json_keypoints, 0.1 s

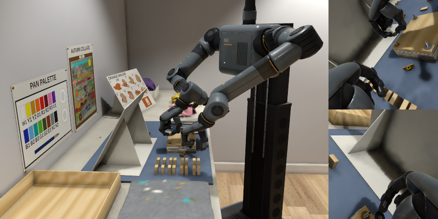R 503 5 83, 0 -2 -100, 95 -32 0, 6, tips 17 28 108, 25 56 110, 6 44 65, -13 42 58. L 514 219 88, 1 0 -100, -47 88 0, 12, tips 17 -27 108, 26 -66 109, 6 -44 75, -13 -40 67. Base. Camera 1155 1178 557, -46 -85 -26, -88 48 -2
{"right": {"points": [503.4, 7.0, 203.2, 490.9, 9.3, 83.2, 515.3, 0.9, 83.3], "thumb": [17.2, 28.0, 108.3], "index": [24.7, 56.0, 110.5], "middle": [5.6, 44.5, 65.4], "ring": [-13.4, 41.8, 57.8]}, "left": {"points": [513.8, 218.5, 207.6, 506.8, 232.8, 87.6, 521.9, 204.7, 87.6], "thumb": [17.3, -26.6, 107.6], "index": [25.7, -66.1, 109.0], "middle": [5.6, -43.9, 74.7], "ring": [-13.1, -39.9, 66.6]}, "base": [0.0, 0.0, 0.000]}

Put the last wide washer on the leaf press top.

{"right": {"points": [506.7, 12.8, 203.2, 497.6, 15.4, 83.2, 516.6, 9.0, 83.3], "thumb": [17.9, 30.2, 106.5], "index": [24.7, 50.0, 107.3], "middle": [5.6, 44.0, 65.7], "ring": [-13.3, 41.9, 57.7]}, "left": {"points": [513.6, 217.9, 207.8, 506.6, 232.4, 87.8, 521.8, 204.0, 87.8], "thumb": [17.3, -26.5, 108.1], "index": [25.7, -65.9, 109.3], "middle": [5.6, -43.9, 75.1], "ring": [-13.1, -39.9, 67.0]}, "base": [-0.2, 0.0, 0.000]}
